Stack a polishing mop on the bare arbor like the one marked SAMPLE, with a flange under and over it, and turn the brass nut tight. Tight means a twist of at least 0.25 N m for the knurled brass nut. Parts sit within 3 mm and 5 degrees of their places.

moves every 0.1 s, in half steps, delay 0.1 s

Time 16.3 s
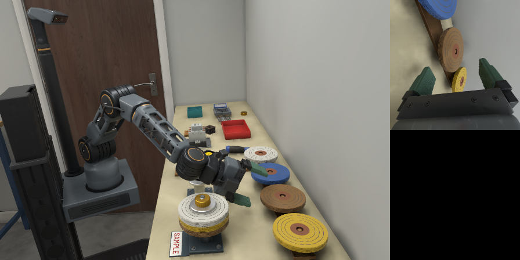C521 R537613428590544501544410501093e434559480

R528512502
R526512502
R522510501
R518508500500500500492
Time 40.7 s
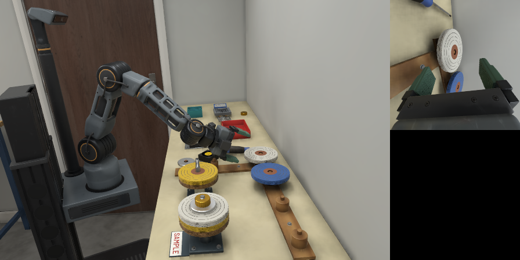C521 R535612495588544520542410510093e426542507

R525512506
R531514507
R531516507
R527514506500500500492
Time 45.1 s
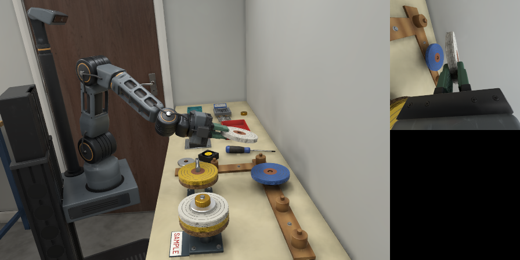C521 R518588473596526509525404508014e407536509

R423492440500504480500
R424510446502504482500
R422528452506504483500
R423538459509506486500
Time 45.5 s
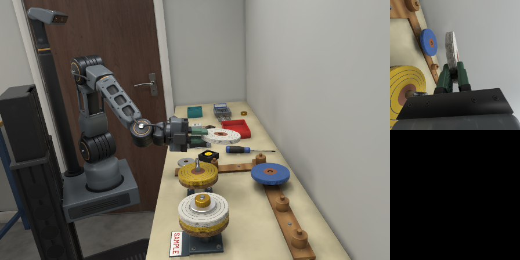C521 R501586460599513506512401507014e402535509

R430540464509506486500
R442536475507506487500
R463528484504504491500
R481518492
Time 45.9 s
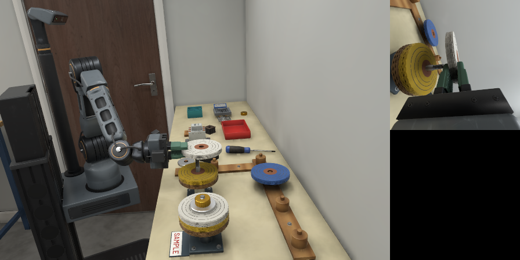C521 R487594453600502503502400501014e402536504

R495510497500502498500
R498504500
hold
hold
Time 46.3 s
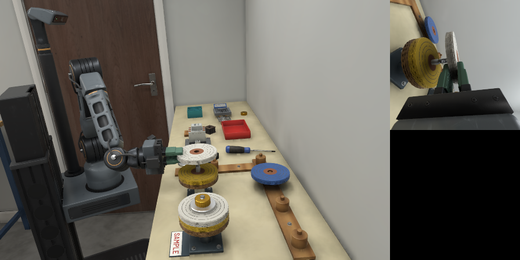C521 R484596452600500502500400501014e403537502

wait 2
R500504500
R500508500
R500514500
R500518500
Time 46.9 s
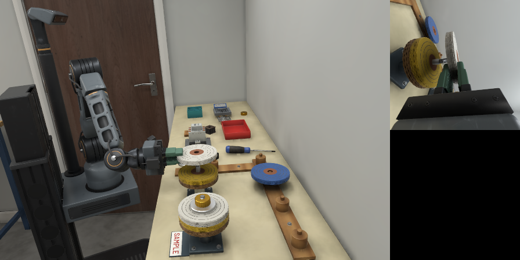C521 R484597452600500502500400501014e403537501

R500522500
R502524500
R502524500
R500522500
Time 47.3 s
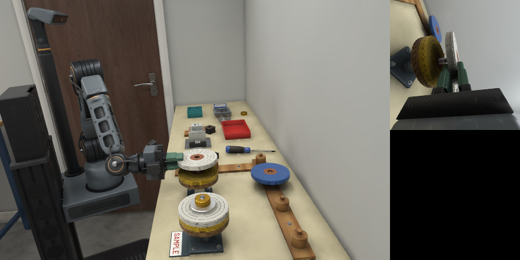C521 R484602452600500502500400500014e405538498

R498518500
R500512500
R500506500500500500510
R500502500500500500506
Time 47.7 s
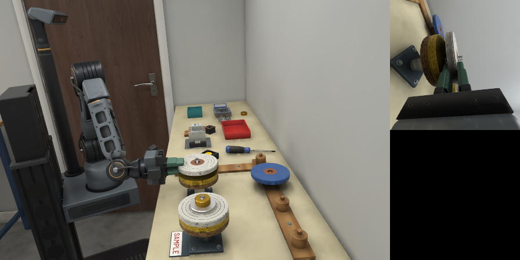C521 R484606452600500502500400501014e407539495

hold
R500500500
hold
hold
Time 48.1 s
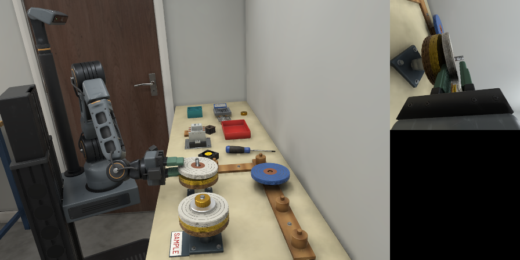C521 R484606452600500502500400501020e407539495

hold
hold
R494500499
R488500499
R475500501
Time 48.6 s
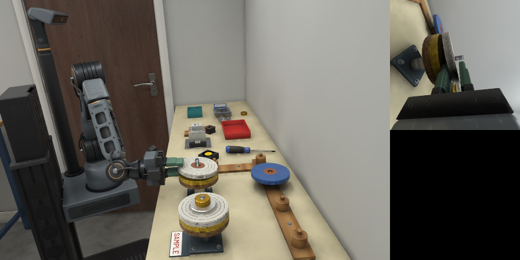C521 R483606452600500502500400501020e407539495

R463500500
R456498496
R458494497498502502500
R471486494493506505500
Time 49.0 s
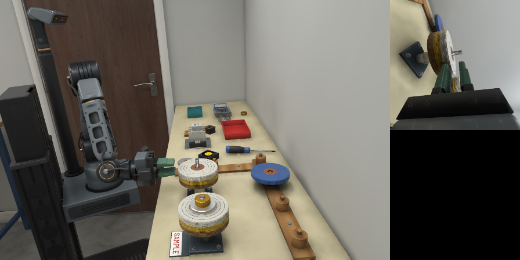C521 R476606451600500502500400501020e404538496

R486476489488512508540
R503462484483518511540
R514448483479524512540
R518436481479528512540
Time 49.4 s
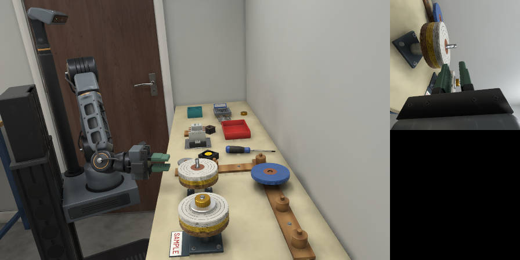C521 R474599449599506491507401510020e399536504

R518432483481530510540
R518438485485532511540
R521448488493532513540
R526466491503530515500
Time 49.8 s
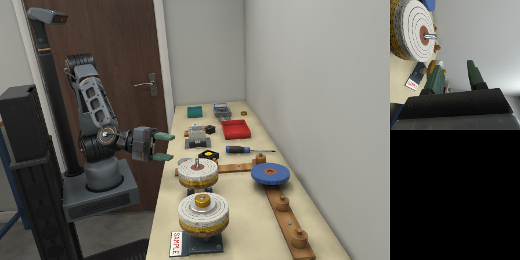C521 R478586445594511468518404519054e393534519

R529484498508530518500
R529498508514528519500
R526504520520524521500
R523508534524520524500
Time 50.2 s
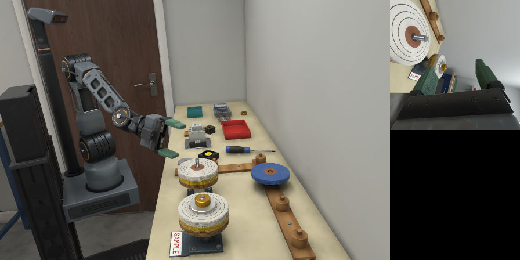C521 R483583446583526451533406507080e388535524

R517510543525518524500
R513510554525514524500
R509514561525510524500
R505516571527504524500
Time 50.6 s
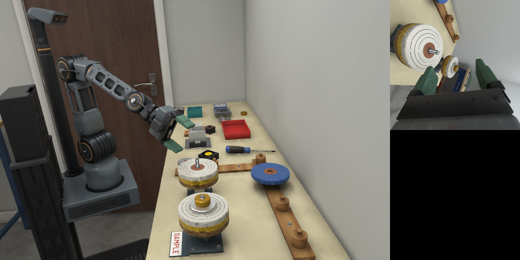C521 R487585456571548449548414485080e384535524

R500516576527502524500
R496516577527500526500
R494516574527500526500
R494522564525500528500
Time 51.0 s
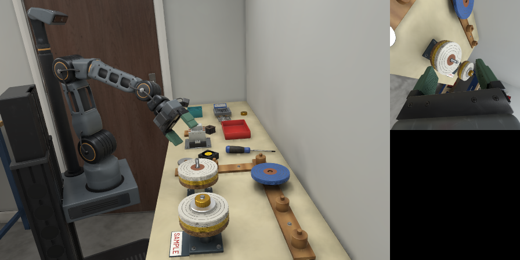C521 R486588472559570459562428469080e381535524

R493532552525500528500
R494540538522502529500
R496544530522504529500
R496544526522504531500
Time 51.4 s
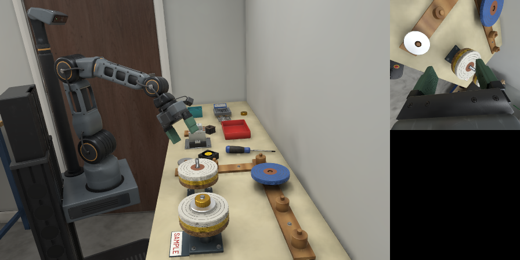C521 R485595482543586472575449457080e384535521

R494544525520502531500
R492542527520502529500
R492540527520502529500
R492538529520502529500
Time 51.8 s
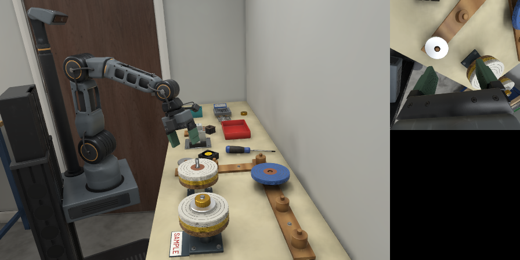C521 R484604488522596485582473450080e393534518

R492536529518502529500
R493534525515502524500
R494530519513500517500
R495524511508500510500
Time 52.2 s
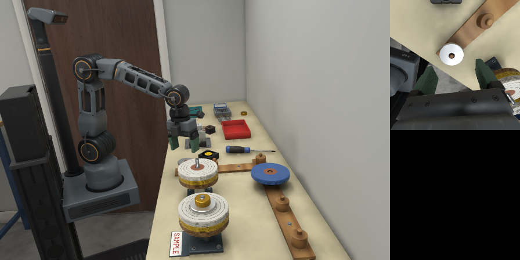C521 R482611493503600497585496447080e402535516

R499516506
R500510502
hold
hold
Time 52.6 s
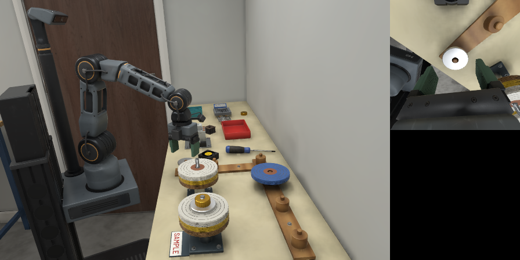C521 R482614495500600500585500447080e405535515

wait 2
R500506500
R500516500
R500528500
R502534500
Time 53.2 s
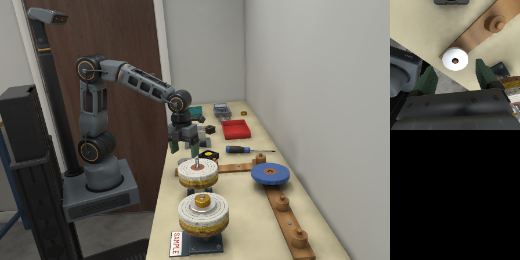C521 R482616495500600500585500447080e406535515

R502534500
R500532500500500500493
R500522500
R500514500
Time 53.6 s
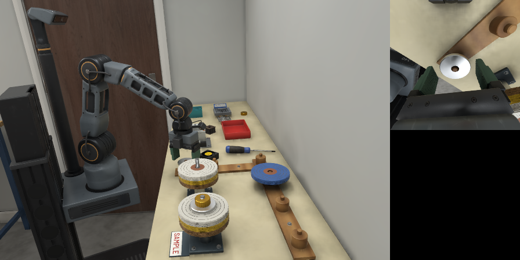C521 R482623495500600500585500447080e409536514

hold
hold
hold
R500500500500500500493
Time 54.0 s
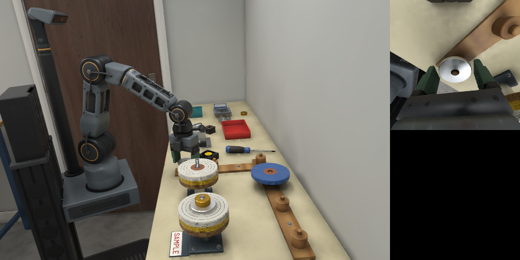C521 R482625495500600500585500447073e409536514

hold
R500500500500500500493
hold
hold
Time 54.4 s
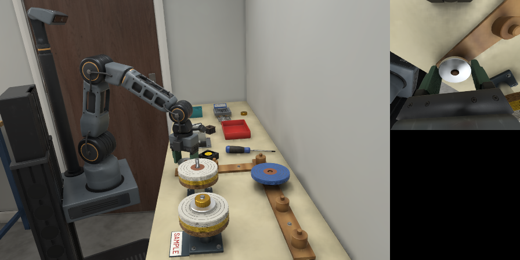C521 R482625495500600500585500447064e409536514

R500500500500500500493
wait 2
R500492500
R500482498
R501466496
R504450491
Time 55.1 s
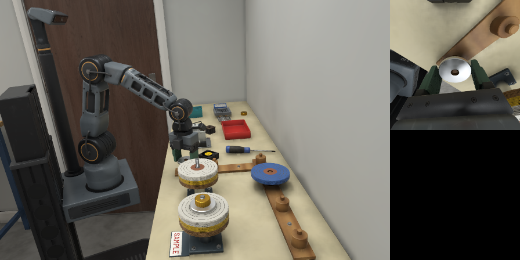C521 R482622494500600500585500447063e409536514

R513438478500502500500
R518432463500504500500
R524432446500508500500
R525434432500508500500
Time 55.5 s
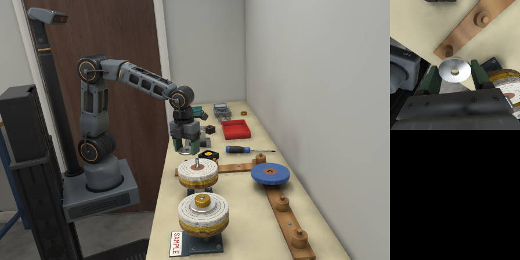C521 R485609489500600500584499445063e407536514

R526444418500510502500
R524454409500512502500
R525468405500512500500
R523478403500512500500
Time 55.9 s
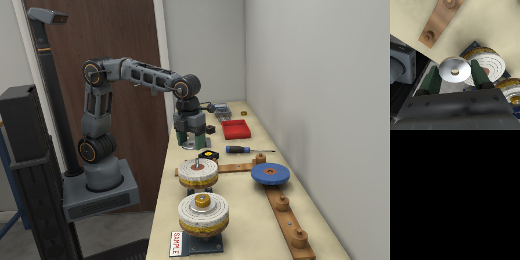C521 R490598471499600500579501439063e414538509

R519492414498510500500
R513504429498508500500
R508510455
R505510477500502500500
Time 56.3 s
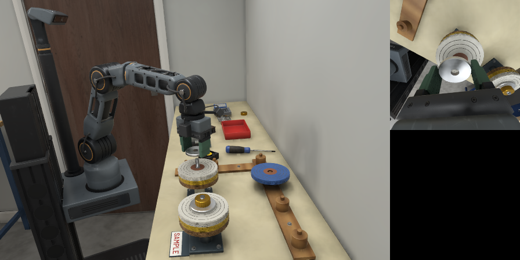C521 R494596454500600500575500433063e422542500

R502504492
hold
hold
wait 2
R500502500
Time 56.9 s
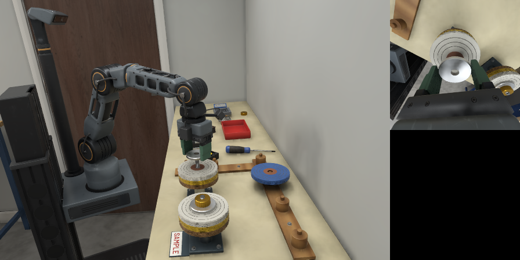C521 R494597452500600500574500433063e423543498

R500506500
R500514500
R500520500
R500524500
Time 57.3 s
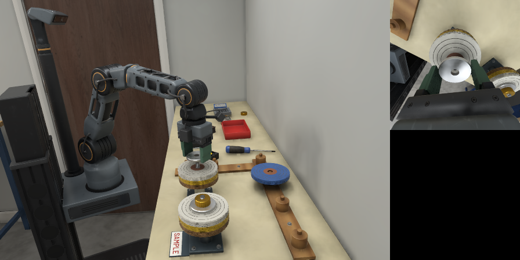C521 R494599452500600500574500433063e424543498

R500528500
R502528500
R500524500
R500514500
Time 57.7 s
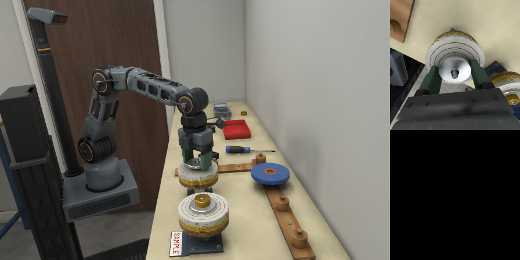C521 R494605452499600500574500433063e424544498

R500508500500500500513
R500504500
hold
hold
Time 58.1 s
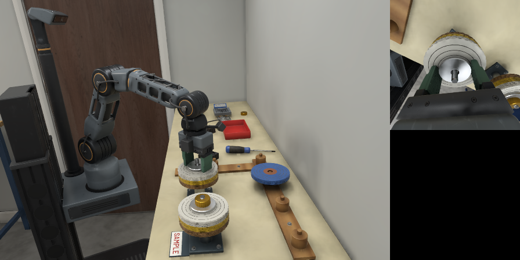C521 R494607452500600500574500433067e424544498

R500500500
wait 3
R500494500
R500484500
R500468500
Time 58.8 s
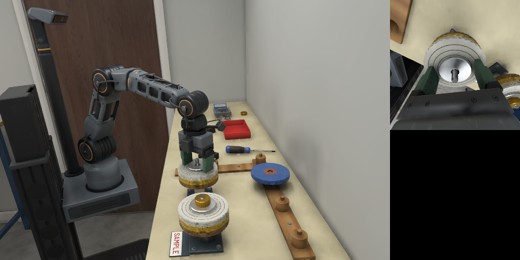C521 R494607452500600500574500433076e424544498

R500456500
R500444500
R500440500
R500448500
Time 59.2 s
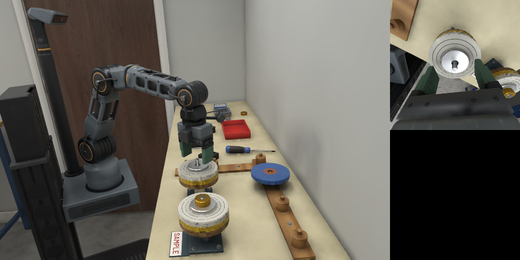C521 R494598452500600500574500433076e424543498

R500464500
R500482500
hold
hold
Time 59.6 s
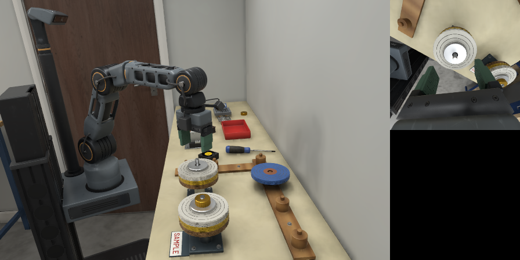C521 R494590452500600500574500433076e423543498

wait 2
B500500503
B500500511
B500500525
R502500502 B500500539
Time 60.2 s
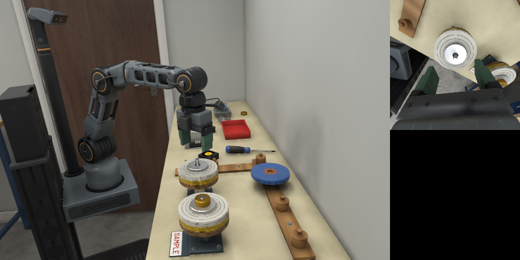C521 R494590453500600500575500434076e424543499

B500500551
R502500502 B500500560
B500500567
R500500502 B500500573
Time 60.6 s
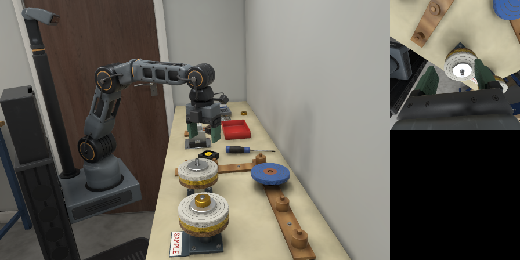C521 R502590470500600500583500445076e425543505

B500500577
B500500580
B500500579
B500500577
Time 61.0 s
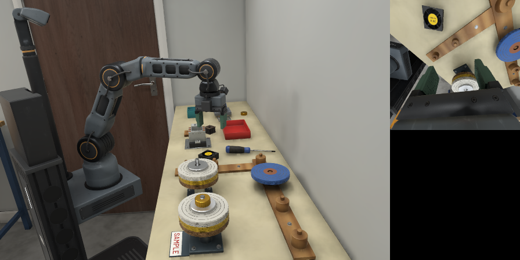C521 R508590499500600500593500464076e426543515

B500500571
B500500564
B500500555
B500500544
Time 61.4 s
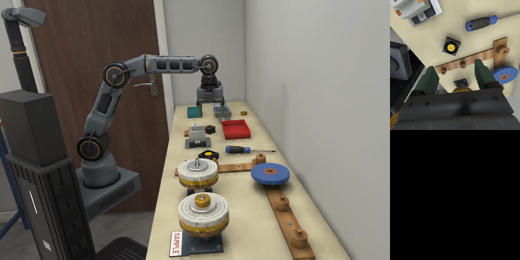C521 R508590526500600500599500485076e424543525

B500500532
R500500498 B500500519
B501500508
R501500496 B507500503
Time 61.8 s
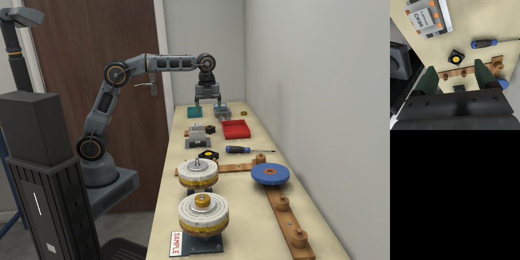C521 R506590539500600500600500495076e423543530

B516500506
R502500502 B527500513
B538501520
B547501525
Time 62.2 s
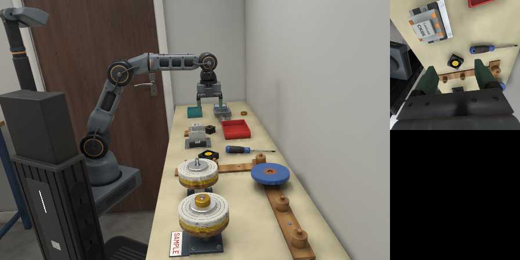C521 R508590546500600500600500497076e425543536

R501500504 B554501527
B560502529
R500500502 B565502533
B569502534
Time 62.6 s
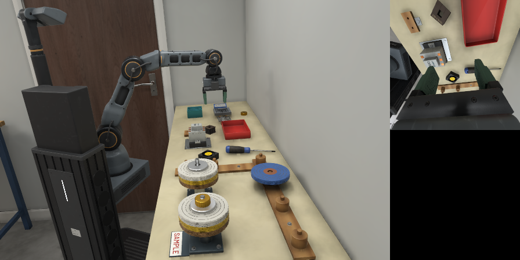C521 R515590576500600500600500505076e433543559

B570502533
R500500500 B570502534
B568502534
B564502531
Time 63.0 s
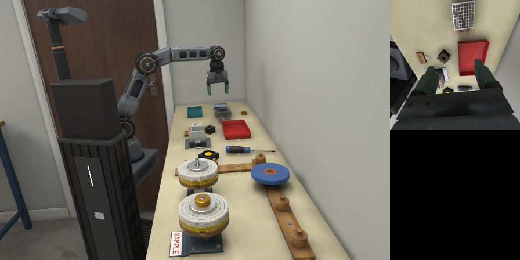C521 R521590616500600500599500515076e441543591

B559502529
B553502525
B545501521
B535501516
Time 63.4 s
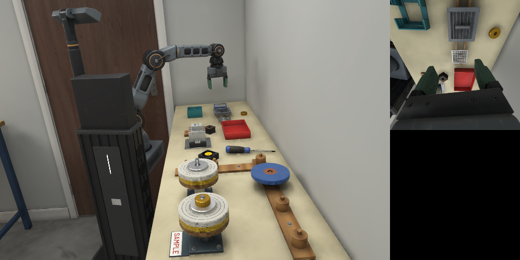C521 R522590652500600499597500524076e445543619

R501500496 B525501511
B514500507
hold
hold
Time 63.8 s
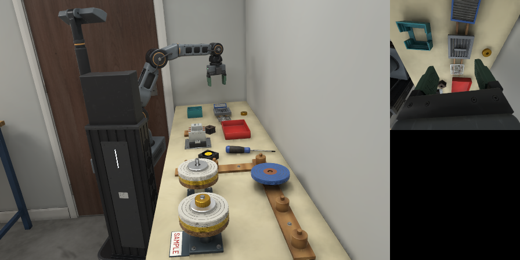C521 R522590667500600499596500527076e446543631

hold
hold
hold
R509506498500502500493
